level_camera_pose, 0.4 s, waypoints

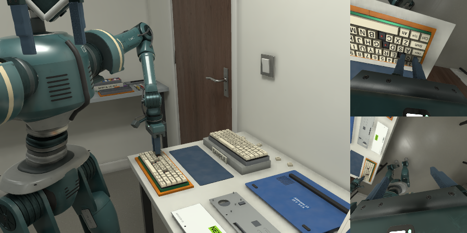R -205 48 573, 0 100 0, -41 0 -91, 110. L -109 553 1231, 0 100 0, -36 -1 93, 21. Base. Camera 599, -2 32 95, 100 6 0
R449512393500600500459500409110 L473638558500600500464499593021 B500500500

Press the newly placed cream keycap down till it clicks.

L473638558500600501464499593007
